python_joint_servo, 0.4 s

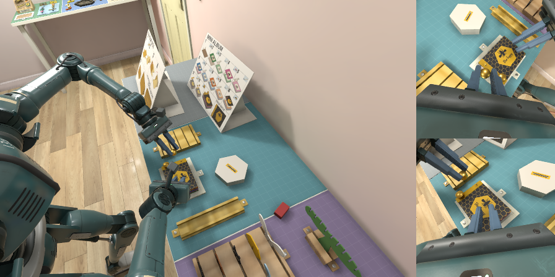R joints 100 39 -122 117 -134 21 49, 459 -19 69, 38 65 -66, 86 -50 0, 15. L joints 87 55 -100 114 -96 37 0, 477 106 83, 33 -59 -74, -87 -50 0, 22. Torso joints 353. Base. Camera 440 -427 711, 21 63 -75, 92 -39 -7
right.servo_j([1.738, 0.682, -2.123, 2.041, -2.344, 0.363, 0.853])
right.gripper.move(0.015)
left.servo_j([1.523, 0.964, -1.754, 1.996, -1.680, 0.640, -0.008])
left.gripper.move(0.022)
torso.move(0.353)
base.move(0.000, 0.000, 0.000)

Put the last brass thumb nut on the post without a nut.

right.servo_j([1.637, 0.698, -2.084, 2.011, -2.423, 0.356, 0.852])
left.servo_j([1.494, 0.948, -1.763, 1.980, -1.715, 0.615, 0.002])
left.gripper.move(0.019)
